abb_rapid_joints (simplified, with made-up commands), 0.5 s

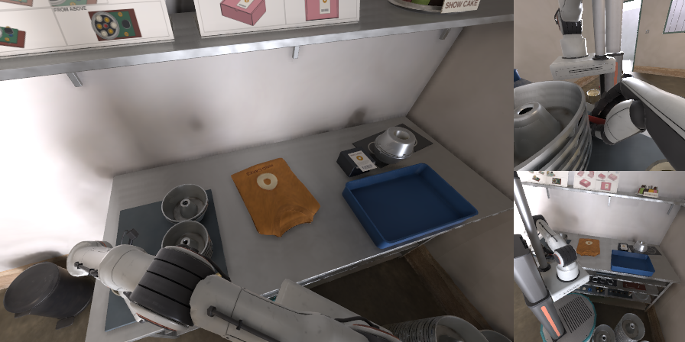R joints -97 66 62 -118 -146 109, 38 447 894, 46 -47 -75, -54 -82 18, 18, tips 22 47 177, 34 86 178, 9 88 179, -14 57 94, -31 56 85. Torso joints 583. Base. Head 26 50. Camera 8 193 1645, 58 28 -77, 44 -90 0
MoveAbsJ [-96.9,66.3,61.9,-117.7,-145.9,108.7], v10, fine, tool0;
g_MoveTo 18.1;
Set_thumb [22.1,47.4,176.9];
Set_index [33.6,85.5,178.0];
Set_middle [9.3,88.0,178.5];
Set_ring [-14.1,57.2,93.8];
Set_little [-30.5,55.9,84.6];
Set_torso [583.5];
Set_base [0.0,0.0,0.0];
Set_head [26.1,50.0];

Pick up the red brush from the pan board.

MoveAbsJ [-96.9,66.5,61.9,-118.0,-145.7,108.6], v10, fine, tool0;
g_MoveTo 10.6;
Set_thumb [20.9,49.6,177.0];
Set_index [33.9,84.2,178.5];
Set_middle [8.9,78.3,178.0];
Set_ring [-14.1,57.5,93.7];
Set_little [-30.3,55.9,84.6];
